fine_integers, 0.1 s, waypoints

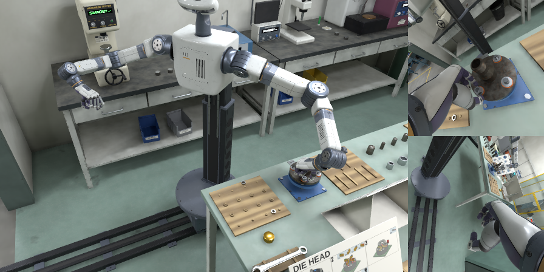R 440 -421 1018, 24 9 -97, -36 93 0, 22, tips 16 21 107, 17 72 108, 7 44 74, -10 40 66, -22 39 60. L 235 627 905, -1 0 -100, 38 92 0, 15, tips 15 -26 125, 15 -68 125, 6 -44 74, -10 -40 66, -21 -39 59. Base. Camera 1307 775 1906, -67 -41 -61, -52 85 -1
43999,-42082,101771,-5284,28412,617,2187,1615,2113,10651,1658,7226,10766,655,4375,7413,-993,4006,6609,-2167,3862,5957,23476,62692,90534,-6065,-30693,-23,1546,1529,-2555,12473,1539,-6828,12530,634,-4373,7398,-977,-3977,6586,-2109,-3906,5928,0,0,0

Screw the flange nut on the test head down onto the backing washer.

43962,-42067,101761,-5205,28469,627,2276,1620,2155,10701,1663,7295,10768,656,4376,7424,-998,4001,6599,-2145,3859,5953,23430,62711,90532,-2738,-30925,-3,1546,1513,-2563,12474,1530,-6789,12527,627,-4404,7317,-980,-3987,6531,-2166,-3915,5887,2,4,-2
